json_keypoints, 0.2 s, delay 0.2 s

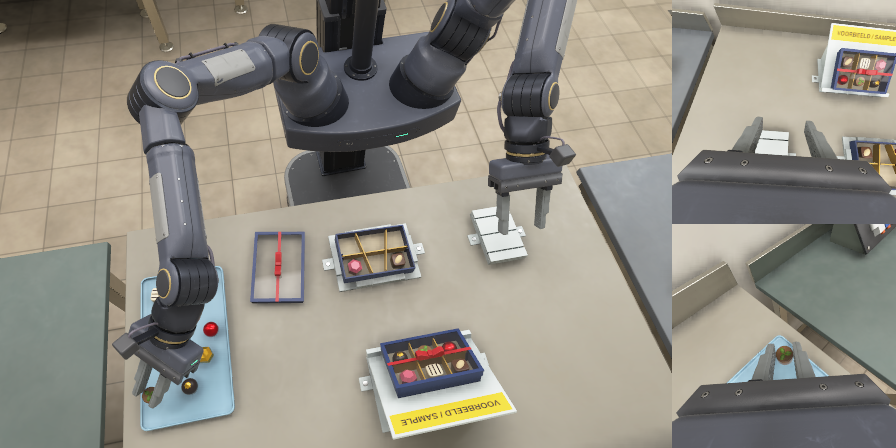R 688 -552 69, 52 -51 -68, -70 -71 0, 24. L 560 135 147, 67 -3 -74, -4 -100 0, 60. Camera 827 -290 851, -43 12 -89, 22 97 3
{"right": {"points": [625.4, -490.9, 150.5, 703.8, -536.4, 68.8, 672.6, -568.1, 68.6]}, "left": {"points": [479.7, 138.6, 236.2, 558.2, 95.2, 147.1, 561.4, 174.7, 146.7]}}

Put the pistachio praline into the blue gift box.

{"right": {"points": [581.6, -422.3, 167.8, 664.2, -458.4, 85.9, 638.7, -491.9, 85.8]}, "left": {"points": [479.6, 138.6, 236.1, 558.2, 95.1, 147.1, 561.4, 174.6, 146.7]}}
